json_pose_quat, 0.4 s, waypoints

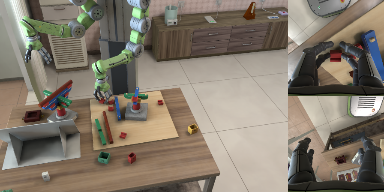R 300 -437 1015, 0 0 -100, 0 100 0, 126, tips 18 -74 147, 18 74 147, -18 74 147, -18 -74 147. L 383 1 807, 0 0 -100, 27 96 0, 14, tips 19 16 144, 18 -14 144, -18 -22 146, -18 22 146. Base. Camera 1654 458 1937, -76 -11 -64, -15 99 0
{"right": {"position": [0.300, -0.437, 1.015], "rotation": [0.001, 0.000, -1.000, -0.001], "gripper": 0.126, "thumb": [0.018, -0.074, 0.147], "index": [0.018, 0.074, 0.147], "middle": [-0.018, 0.074, 0.147], "ring": [-0.018, -0.074, 0.147]}, "left": {"position": [0.383, 0.001, 0.807], "rotation": [0.001, 0.134, 0.991, -0.002], "gripper": 0.014, "thumb": [0.019, 0.016, 0.144], "index": [0.018, -0.014, 0.144], "middle": [-0.018, -0.022, 0.146], "ring": [-0.018, 0.022, 0.146]}, "base": [0.000, 0.000, 0.000]}

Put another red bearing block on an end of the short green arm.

{"right": {"rotation": [0.001, 0.000, -1.000, 0.000]}, "left": {"position": [0.388, 0.022, 0.854], "rotation": [-0.002, 0.125, 0.992, -0.003], "gripper": 0.026, "thumb": [0.019, 0.021, 0.146], "index": [0.018, -0.021, 0.146], "middle": [-0.018, -0.019, 0.147], "ring": [-0.018, 0.021, 0.146]}}
